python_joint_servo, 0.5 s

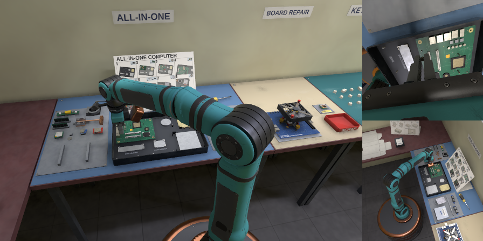R joints -44 -1 107 0 74 127, 473 402 75, 0 -1 -100, 99 14 0, 8. Camera -293 213 786, 75 -8 -65, -7 -100 3
arm.servo_j([-0.775, -0.017, 1.872, -0.006, 1.287, 2.211])
arm.gripper.move(0.008)

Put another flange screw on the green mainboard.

arm.servo_j([-0.803, 0.015, 1.912, 0.002, 1.212, 2.236])
arm.gripper.move(0.005)
